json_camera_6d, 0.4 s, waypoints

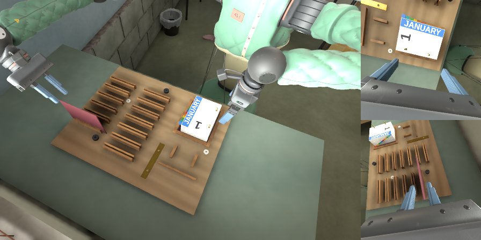R -385 -79 649, 53 64 55, -42 77 -49, 29. L 161 -45 682, -24 43 87, 41 -77 49, 110. Base. Camera 1530, 2 -53 -85
{"right": {"position": [-0.385, -0.079, 0.649], "rotation": [0.737, -0.031, -0.675, -0.416, 0.766, -0.489], "gripper": 0.029}, "left": {"position": [0.161, -0.045, 0.682], "rotation": [-0.882, -0.471, -0.012, 0.405, -0.770, 0.492], "gripper": 0.110}, "base": [0.000, 0.000, 0.000]}

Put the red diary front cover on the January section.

{"right": {"position": [-0.387, -0.052, 0.697], "rotation": [0.737, -0.031, -0.676, -0.416, 0.766, -0.489], "gripper": 0.029}, "left": {"position": [0.161, -0.045, 0.682], "rotation": [-0.882, -0.471, -0.012, 0.405, -0.771, 0.492], "gripper": 0.110}, "base": [0.000, 0.000, 0.000]}
